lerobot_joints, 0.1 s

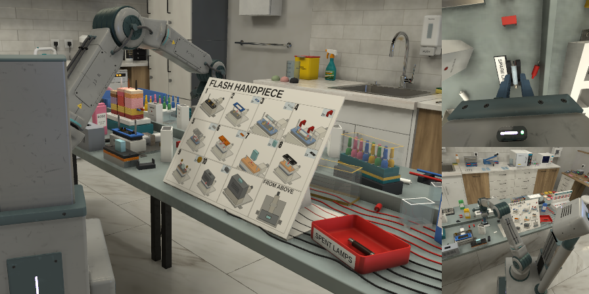R joints 52 34 -8 81 5 65 -81, 375 -483 44, 0 1 -100, 35 -94 0, 21. Torso joints 401. Base. Camera -893 -50 384, 91 -34 -25, -34 -94 2
{"j1.pos": 52.0, "j2.pos": 34.4, "j3.pos": -7.7, "j4.pos": 81.3, "j5.pos": 5.1, "j6.pos": 64.9, "j7.pos": -80.8, "grip.pos": 19, "t1.pos": 401.0, "forward.pos": 0.0, "left.pos": 0.0, "turn_left.pos": 0.0}

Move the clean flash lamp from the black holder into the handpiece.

{"j1.pos": 52.0, "j2.pos": 35.0, "j3.pos": -7.6, "j4.pos": 82.9, "j5.pos": 5.2, "j6.pos": 62.6, "j7.pos": -80.9, "grip.pos": 19, "t1.pos": 401.0, "forward.pos": 0.0, "left.pos": 0.0, "turn_left.pos": 0.0}
